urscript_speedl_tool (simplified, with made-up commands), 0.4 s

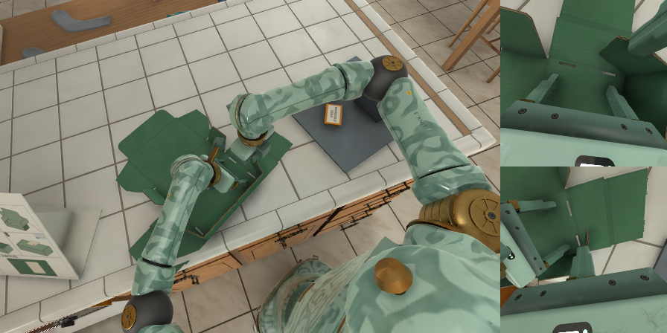R -25 637 325, -3 100 2, 67 0 74, 0. L -92 710 311, 34 86 39, 75 0 -67, 90. Base. Camera 1648, -5 91 42, 100 5 0

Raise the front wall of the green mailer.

right: speedl(in_tool([-0.119, -0.002, -0.028, 0.00, 0.00, 0.00]), a=5)
right: rq_move(255)
left: speedl(in_tool([-0.001, 0.000, -0.006, 0.00, 0.00, -0.01]), a=5)
left: rq_move(45)
set_base([0.000, 0.000, 0.000])
